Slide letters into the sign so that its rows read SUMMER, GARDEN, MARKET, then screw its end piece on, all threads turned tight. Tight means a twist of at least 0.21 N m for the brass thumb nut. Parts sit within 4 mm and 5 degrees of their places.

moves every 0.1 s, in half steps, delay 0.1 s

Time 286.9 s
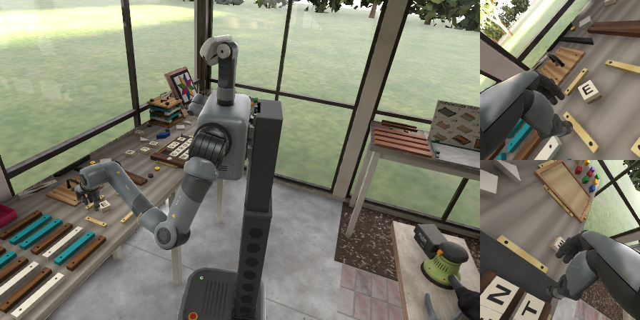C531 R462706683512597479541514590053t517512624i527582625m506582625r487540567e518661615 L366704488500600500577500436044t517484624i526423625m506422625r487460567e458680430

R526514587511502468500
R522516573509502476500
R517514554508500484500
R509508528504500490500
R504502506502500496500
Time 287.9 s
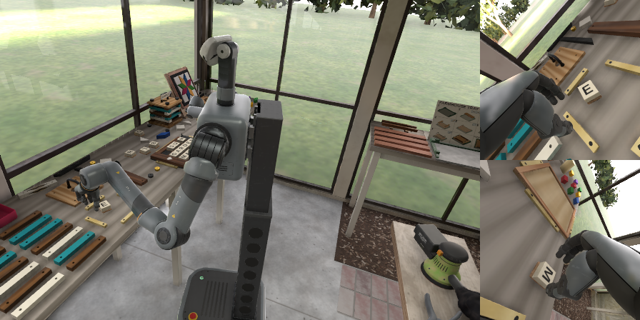C531 R468711700531594485543500590053t517512624i527582625m506582625r487540567e508657622 L366704488500600500577500436044t517484624i526423625m506422625r487460567e458680430

R508536498e502504496
R510538496t500503500i500497500m500497500
R510536496t500506500i500495500m500495500
R510532496m500495500
R506518496t500504500i500495500m500495500
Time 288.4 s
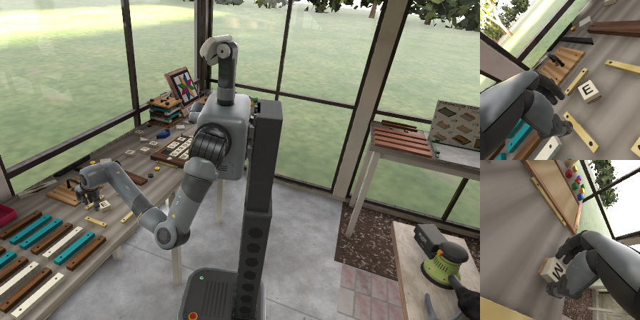C531 R470720699531594485543500590045t517516624i526578625m506578625r487540567e508659621 L366704488500600500577500436044t517484624i526423625m506422625r487460567e458680430

Rt500504500i500495500m500495500
Ri500495500m500495500
Rt500504500i500495500m500495500
Rt500499500i500495500m500498500
Rt500506499i500498499m500498499r500500499
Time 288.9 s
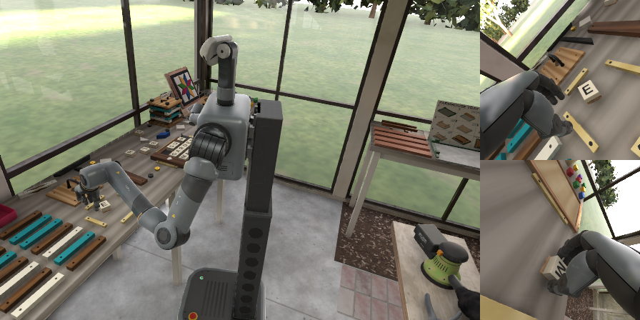C531 R471721699531594485543500590037t517518624i526572625m506572625r487540567e509659621 L366704488500600500577500436044t517484624i526423625m506422625r487460567e458680430

R500496500t501515497i500495499m500495498r500500497
R500480500t501522495i499493498m500492497
R500460500t501520496r500500497
R496436500500494500500i499490498m500490497r500500497
R490424500500486500500t502519496r500500497
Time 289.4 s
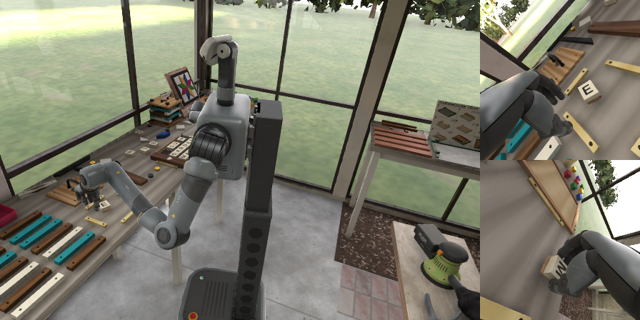C531 R471715699531594486543500590035t517521623i526572624m506572624r487540563e510658621 L366704488500600500577500436044t517484624i526423625m506422625r487460567e458680430

R486442502500474500500r500500497
R482468504498466500500r500500497
R478488506498462500500e524480505
R478496506500460500500r500501497
R480502504500460500500
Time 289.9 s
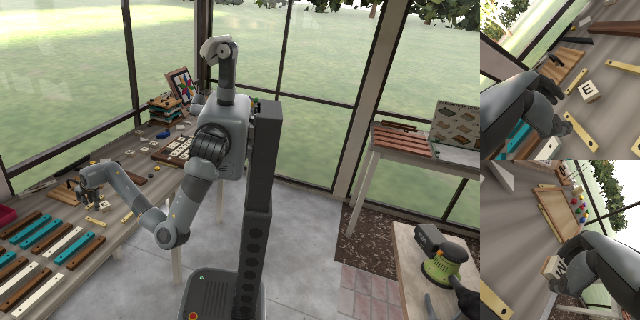C531 R466705701534594496512500599035t517521623i526572624m506572624r487541558e518652622 L366704488500600500577500436044t517484624i526423625m506422625r487460567e458680430

R480500504500462500500
R480498504500462500500r500501499
R480498504500462500500
R480500502500462500500
R480500502500460500500
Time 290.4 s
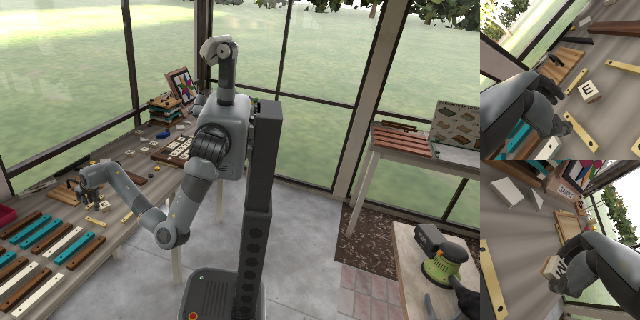C531 R460704702534594508477500597035t517521623i526572624m506572624r487542557e523649622 L366704488500600500577500436044t517484624i526423625m506422625r487460567e458680430

R482500502500460502500e520482500
R482498500500462502500e518480502
R482498498500462500500
R480498498500462500500
R480498498498462500500
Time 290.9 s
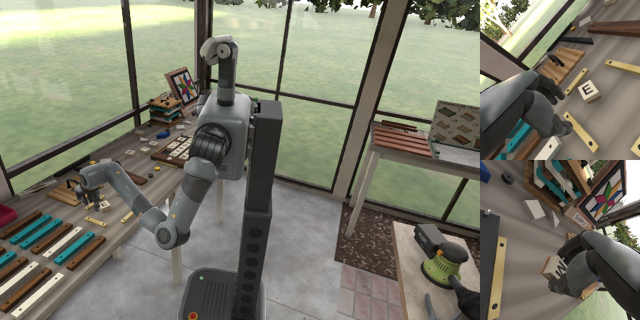C531 R455704703529594520444500583035t517521623i526572624m506572624r487542557e527644622 L366704488500600500577500436044t517484624i526423625m506422625r487460567e458680430

R482498498498460500500
R484500496500460500500
R482498496500462502500
R482498494500462502500
R482498492500462500500
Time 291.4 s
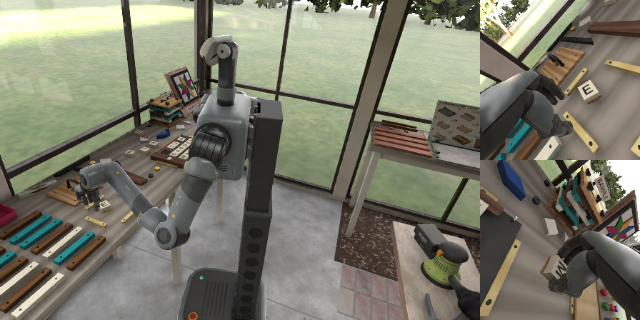C531 R449704702519594528418500557035t517521623i526572624m506572624r487542557e530638623 L366704488500600500577500436044t517484624i526423625m506422625r487460567e458680430

R482498490500462500500
R484498490498462500500
R484498488498462500500t503519496r500501500
R482498486500462500500e494462512
R482498482500462500500e494478508
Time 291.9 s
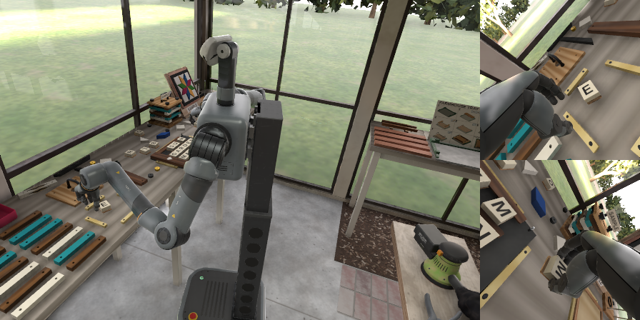C531 R444703699508594533403500524035t517521623i526572624m506572624r486543556e529628627 L366704488500600500577500436044t517484624i526423625m506422625r487460567e458680430

R484496478500462500500e498496502
R484496478500462500500e500508498
R484500478500460500500e494514500
R486502480500460500500
R484500480498462500500
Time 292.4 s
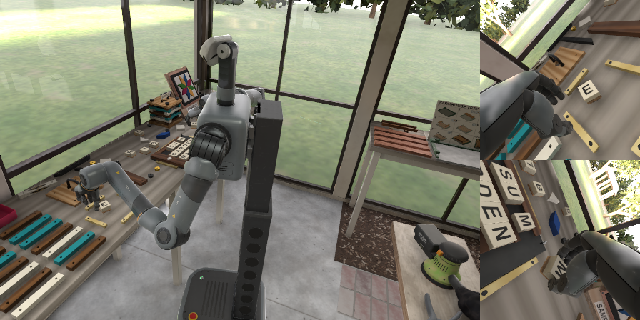C531 R440703694497594535400500492035t518521623i526572624m506572624r486543557e528629627 L366704488500600500577500436044t517484624i526423625m506422625r487460567e458680430

R486502482498462498500
R488502484500460498500
R488504486500460500500
R488504486500462500500
R490504488500462498500
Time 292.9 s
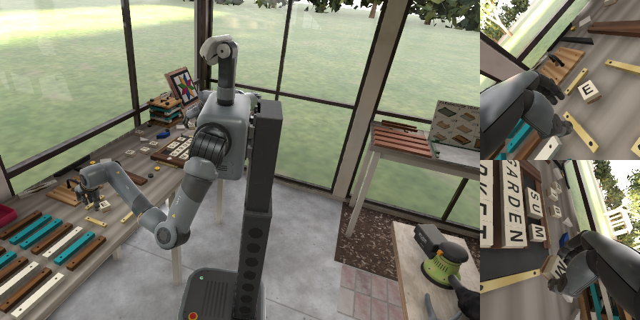C531 R435704689484594530411500454035t518521623i526572624m506572624r486543557e523636628 L366704488500600500577500436044t517484624i526423625m506422625r487460567e458680430

R492506488500460498500
R492506490500460500500
R490506490500462500500
R492506492500462498500
R492508492500462498500e454500513
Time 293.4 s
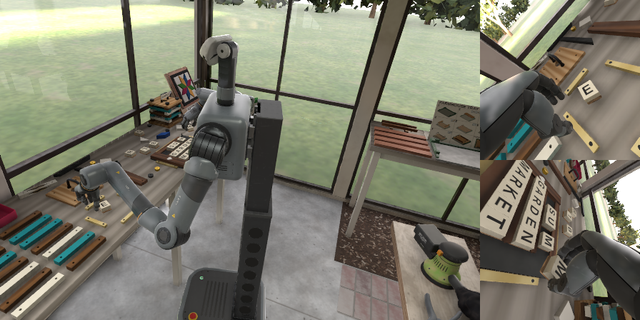C531 R432706686474594523434500425035t518521623i526572624m506572624r486543557e513639630 L366704488500600500577500436044t517484624i526423625m506422625r487460567e458680430

R492508492500462500500
R494508494500462500500
R494508496500464498500
R496508496500470498500
R498504498500482498500
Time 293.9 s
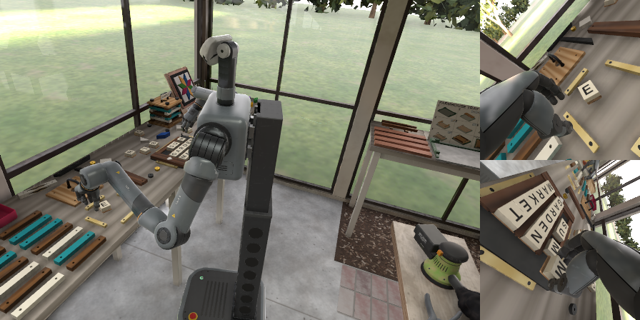C531 R430708684468594513462500407035t518521623i526572624m506572624r486543557e500640632 L366704488500600500577500436044t517484624i526423625m506422625r487460567e458680430

hold
hold
hold
hold
R500514502498498500500
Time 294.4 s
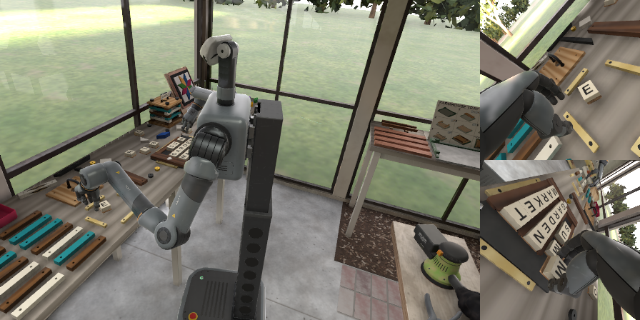C531 R430708683468594512465500406035t518521623i526572624m506572624r486543557e499640633 L366704488500600500577500436044t517484624i526423625m506422625r487460567e458680430

R500528504496498498500
R500538502496498498500
R500538502498498498500
R502532502
R500524500t501520496
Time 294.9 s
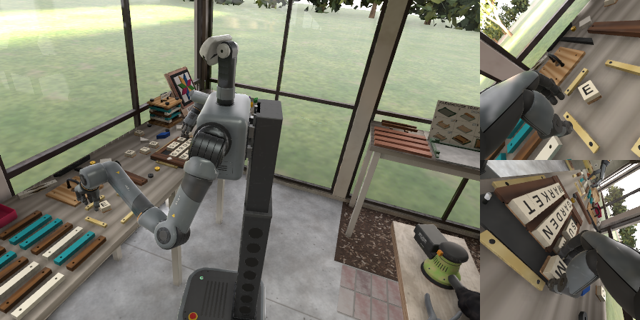C531 R430717684469595509467498406035t518521623i526572624m506572624r486543557e490644632 L366704488500600500577500436044t517484624i526423625m506422625r487460567e458680430

R496514492500500500500
R492506482
R491502470
R489502462t501515497i500493499m500493498
R481504452t501505499i500498499m500498499e544502497
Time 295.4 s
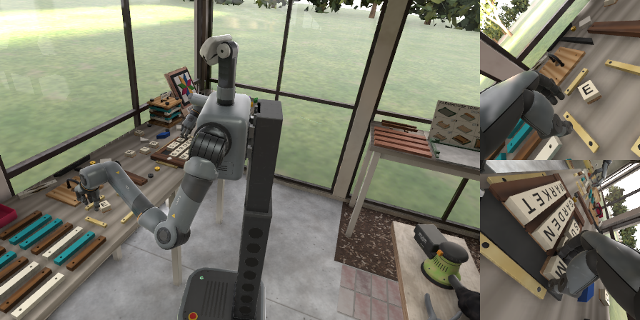C531 R428719679469595509467498406035t517520624i526571624m506571624r486543557e495646631 L366704488500600500577500436044t517484624i526423625m506422625r487460567e458680430

R477504441498498500500t501500500i500501500m500501500
R481502444t500499500i500502500m500502500
R485502456t500499500i500503500m500502500
R491502476t500498500i500503500m500503500
Rt500498500i500504500m500503500
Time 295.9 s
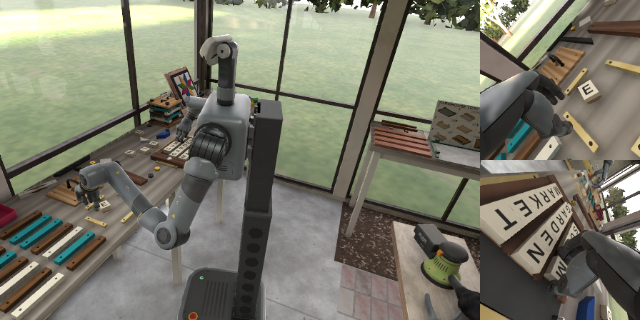C531 R424719667469595508467498406040t517517624i526573624m506574624r486543557e503646630 L366704488500600500577500436044t517484624i526423625m506422625r487460567e458680430

Ri500504500
Ri500504501
hold
R500496498i500503501 L500500502500504500500t500504500i500495500m500496500
R500482500i500503500 L500502506500516500500t500505500
R498462500i500501500 L500504510500528500500m500496500
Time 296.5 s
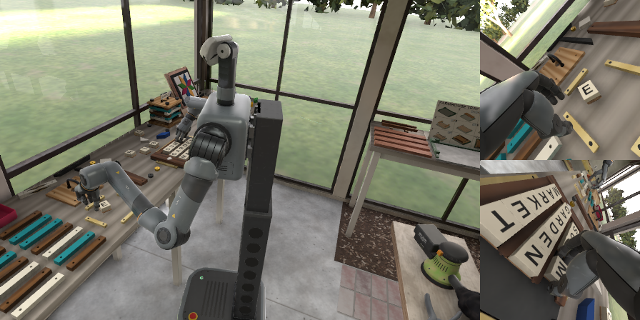C531 R424718667469595508467497406044t517516624i526577625m506576624r486543557e503646630 L366704488500600500575500434048t517485624i526421625m506421625r487460567e457679429

R498440500500500498500i500499500m500501500r500498504 L502504512500536500500
R500434498498500494500r500497506 L502502512500538500500
R498450500496500486500r500498507 L502504512500538500500
R496476502492500478500t500501500r500499506e464474515 L502504512500538500500
R494490504493502472500r500500504 L500504514500538498500
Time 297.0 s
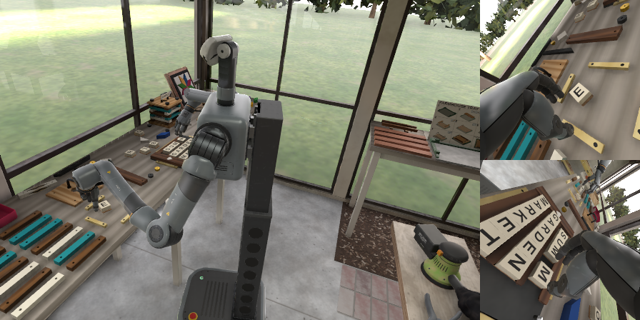C531 R424705667476597507467498406045t517516624i526577625m506577624r487540563e502639633 L366705491500600500549500413054t517488624i527418625m506418625r487460567e450675427

R496496504493502470500 L500504516500538498500
R496496502493500472500r500500501 L502504514500538500500
R498496502494500478500r500500501 L502504512500538500500
R500496500498500488500 L502504512500538500500
L502504514502538500500
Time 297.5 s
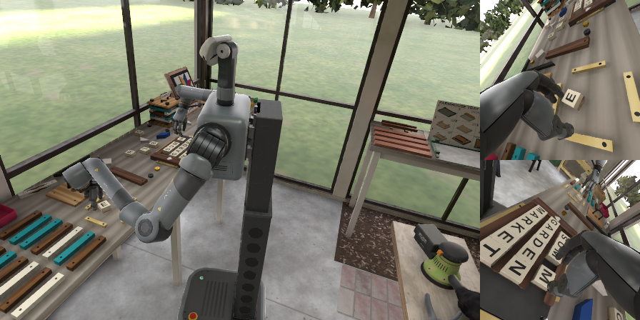C531 R423704667498600500467500406044t517516624i526577625m506577624r487540566e491637634 L366707495500600499519500402054t517489624i527418625m506418625r487460567e444672427

L502504514500538498500
L502502514500536498500
L502502514500536500500
L502504514500538500500
L502504514500538500500
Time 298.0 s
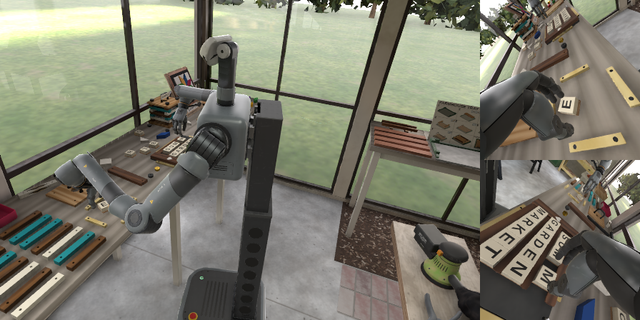C531 R423704667500600500467500406044t517516624i526577625m506577624r487540567e491637634 L367708499500600500480500402054t517489624i527418625m506418625r487460567e434666432

L500504514500538500500
L502504514500538500500
L502504514500538500500
L502504512500538500500
L500502512500536500500
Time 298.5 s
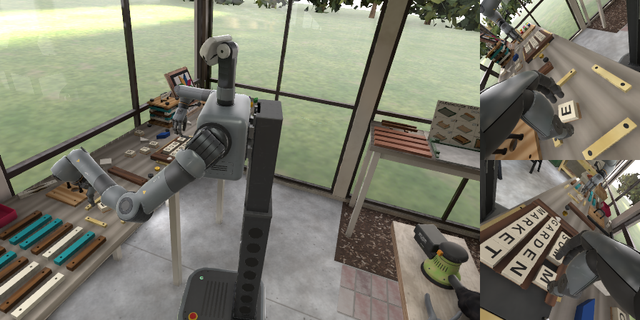C531 R423704667500600500467500406044t517516624i526577625m506577624r487540567e491637634 L367709503500600500447500415054t517489624i527418625m506418625r487460567e426661440

L502502512500534500500
L502502510500526500500
L500502504500514500500
hold
hold
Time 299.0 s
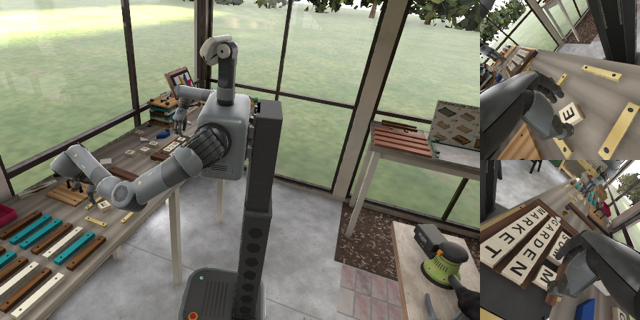C531 R423704667500600500467500406044t517516624i526577625m506577624r487540567e491637634 L367710505500600500429500429054t517489624i527418625m506418625r487460567e422657445

hold
hold
L502512506
L504524510
L504534510498500500500
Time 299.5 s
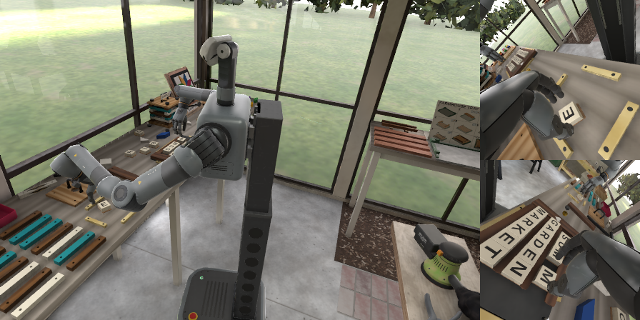C531 R423704667500600500467500406044t517516624i526577625m506577624r487540567e491637634 L368711506500600500429500429054t517489624i527418625m506418625r487460567e422658446

L502538506t500496500i500503500m500503500
L500536502500500500500t500494500i500505500m500505500
L500528500t500494500m500505500
L502516500t500495500i500505500m500505500
Lt500496500i500505500m500505500
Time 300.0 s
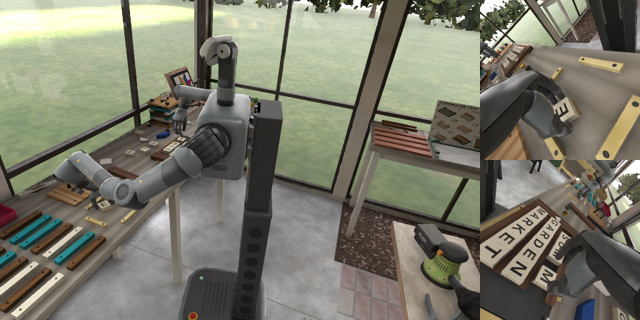C531 R423704667500600500467500406044t517516624i526577625m506577624r487540567e491637634 L368720507500600500429500429044t517483624i526423625m506423625r487460567e423659449

Lt500496500i500505500m500505500
Lt500496500i500505500m500506500
Lt500501500i500501500m500501500
Lt501493499i500503500m500503499r500500499
Lt501485497i500506499m500506498r500500497
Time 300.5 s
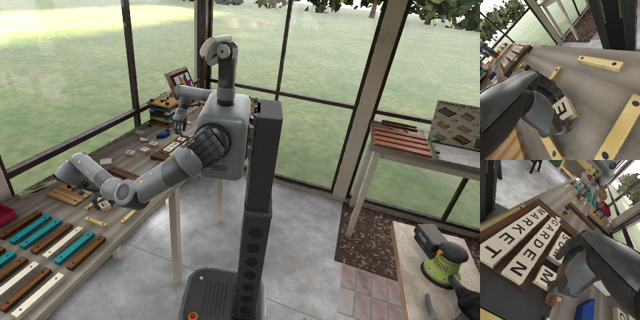C531 R423704667500600500467500406044t517516624i526577625m506577624r487540567e491637634 L368720507500600500429500429038t517482624i526427625m506427625r487460567e423659449

Lt502479495i499509498m500509497
L498500500r500500497
Lt502480496i499511498m500511497r500500497
Lr500500497
Lr500500497
